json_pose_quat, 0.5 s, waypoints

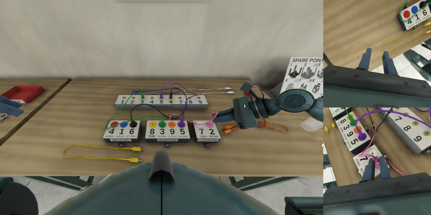R 384 -219 90, 27 67 -70, 93 -36 1, 14. L 322 419 211, 25 -22 -94, -66 -75 0, 30. Base. Head 0 46. Camera 110 0 432, 70 0 -72, 0 -100 0
{"right": {"position": [0.384, -0.219, 0.090], "rotation": [0.217, -0.759, -0.522, -0.324], "gripper": 0.014}, "left": {"position": [0.322, 0.419, 0.211], "rotation": [0.059, 0.922, -0.349, 0.156], "gripper": 0.030}, "base": [0.000, 0.000, 0.000], "head": [0.000, 0.798]}

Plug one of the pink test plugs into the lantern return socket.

{"right": {"position": [0.384, -0.219, 0.080], "rotation": [0.217, -0.759, -0.521, -0.323], "gripper": 0.000}, "head": [0.002, 0.797]}
